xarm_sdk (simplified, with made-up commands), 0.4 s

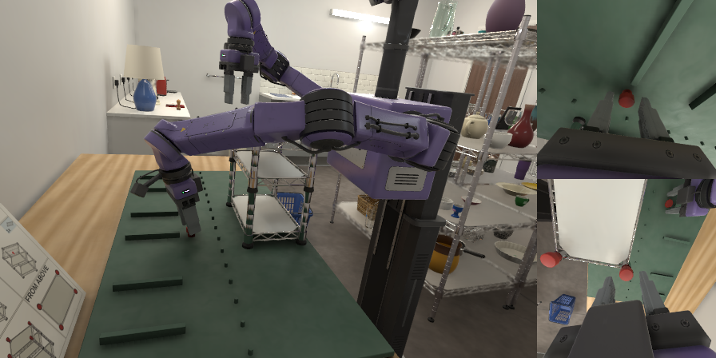R 464 -44 325, 0 0 -100, 89 46 0, 42. L 576 145 44, -24 -9 -97, 35 -94 0, 42. Base. Camera 557 860 407, -21 -93 -32, -98 19 10
right.set_servo_cartesian([464.4, -43.6, 324.7, 179.8, -0.1, 117.4])
right.set_gripper_position(380)
left.set_servo_cartesian([575.8, 145.1, 43.7, -179.9, 14.9, 20.3])
left.set_gripper_position(377)
base.move(0.0, 0.0, 0.0)

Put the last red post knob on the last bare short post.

right.set_servo_cartesian([464.2, -43.6, 324.7, 179.8, -0.1, 117.3])
left.set_servo_cartesian([574.1, 144.3, 32.5, -179.9, 14.8, 20.3])
base.move(0.1, 0.0, 0.0)
